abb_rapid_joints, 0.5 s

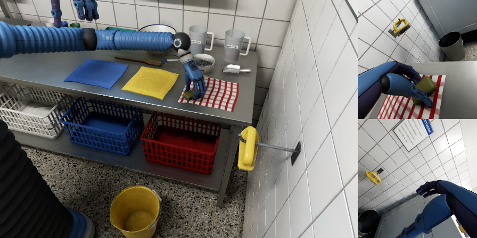R joints 146 1 -102 101 -90 99 -76, 537 187 1379, 30 -27 -92, 90 -25 36, 116, tips 15 -27 139, 23 111 142, 6 111 142, -11 112 137. L joints 34 63 -24 85 88 -66 -36, 731 611 880, 3 -3 -100, -78 63 -4, 47, tips 15 -7 145, 23 -70 142, 6 -70 142, -10 -69 138. Torso joints 387. Camera 913 -289 1611, -19 69 -70, 96 26 0
T_ROB_R: MoveAbsJ [145.9,0.9,-102.3,101.5,-90.4,99.4,-76.2], vmax, fine, tool0;
T_ROB_R: g_MoveTo 116.2;
T_ROB_R: Set_thumb [15.0,-27.0,138.7];
T_ROB_R: Set_index [23.0,110.7,142.2];
T_ROB_R: Set_middle [6.0,111.0,142.1];
T_ROB_R: Set_ring [-10.5,111.5,137.5];
T_ROB_L: MoveAbsJ [33.8,63.0,-23.6,85.4,87.9,-66.2,-35.6], vmax, fine, tool0;
T_ROB_L: g_MoveTo 47.4;
T_ROB_L: Set_thumb [15.3,-7.2,144.9];
T_ROB_L: Set_index [23.0,-69.5,142.3];
T_ROB_L: Set_middle [5.6,-69.6,142.2];
T_ROB_L: Set_ring [-10.4,-69.0,138.1];
Set_torso [387.3];

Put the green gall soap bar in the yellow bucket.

T_ROB_L: MoveAbsJ [36.1,63.8,-23.2,86.5,88.2,-68.9,-33.8], vmax, fine, tool0;
T_ROB_L: g_MoveTo 30.8;
T_ROB_L: Set_thumb [15.3,-31.2,145.9];
T_ROB_L: Set_index [21.9,-55.9,138.3];
T_ROB_L: Set_middle [5.6,-63.2,140.2];
T_ROB_L: Set_ring [-10.5,-65.2,136.9];
